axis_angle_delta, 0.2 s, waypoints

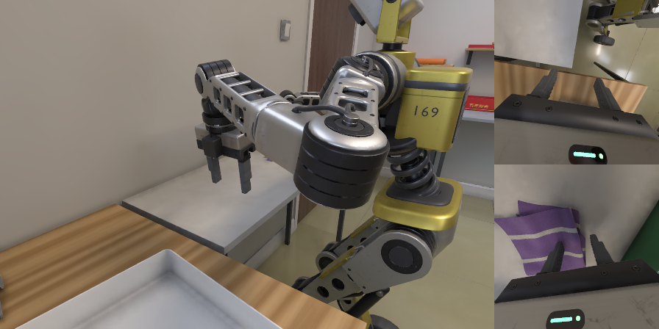R 465 -268 28, 8 -14 -99, 50 -85 16, 50. L 223 369 159, 0 -17 -98, -100 1 0, 70. Base. Camera -150 805 413, 57 -75 -35, -79 -61 1

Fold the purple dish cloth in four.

right position: -0.1 0.0 -0.3; gripper: 4.2
left position: 0.0 0.0 0.0; rotation: -0.97 0.20 0.13 0.4
base: -0.1 0.0 0.0
